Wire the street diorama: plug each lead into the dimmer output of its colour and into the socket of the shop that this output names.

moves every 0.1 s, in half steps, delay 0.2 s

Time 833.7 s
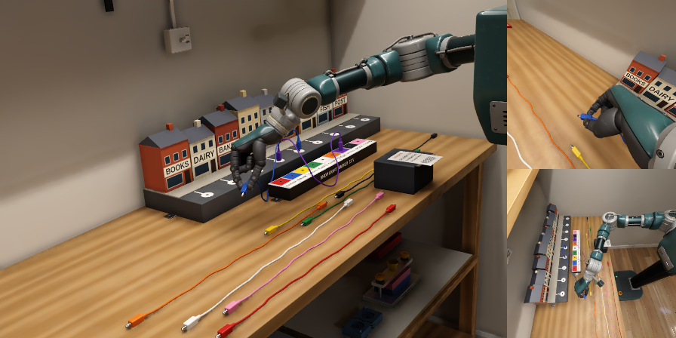C518 R489601552486593465404496527000t516537624i516558625m507546562r490543556l478542551e594550599

R537460571537494493500t503526488i504474487e528442523
R538466574537494493500t503528487i505473486e526450519
R538476577537496493500t503526488i504474487e529460518
R540484578537496493500t502518493i503482492e528468516
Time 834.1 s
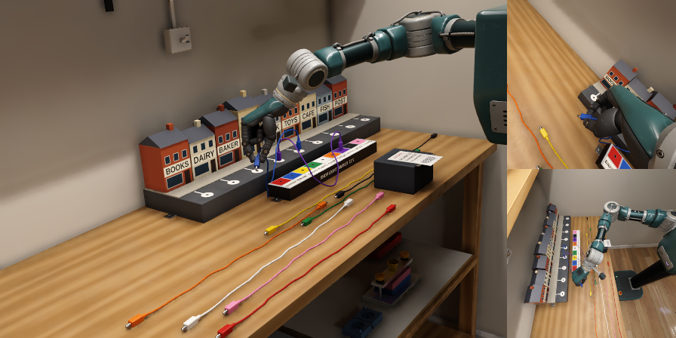C518 R497591568492599491403494522000t516538624i517558625m507546563r490543556l478542551e598537604

R540492578537494493500t501513495i502487495e531472515
R536504576536494491500t501513496e526478512
R536512573537496493500i501486495
R535520567537496493500
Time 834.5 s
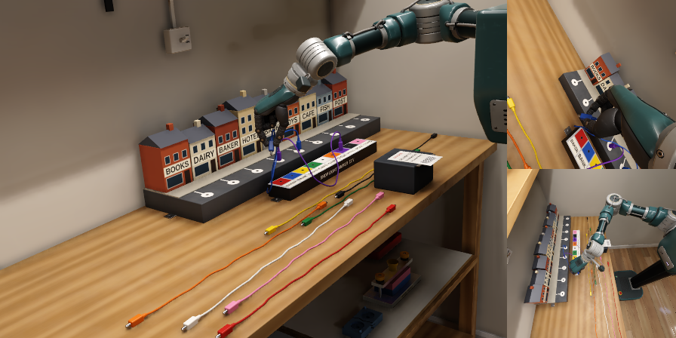C518 R505589586497599517402494517000t516537624i516559625m507546562r490543556l478542551e605529608

R531530562537494493500
R528542557537494493500
R525552548537496493500
R519560536537496493500e488526496
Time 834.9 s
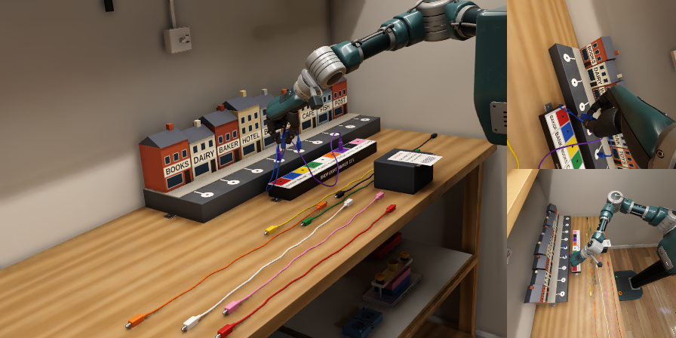C518 R512593601502591542401496512000t516537624i516559625m507546562r490543556l478542551e610528610

R513566527535496493500
R508562516529496494500
R507552510522496496500e478530489
R503532502514498498500
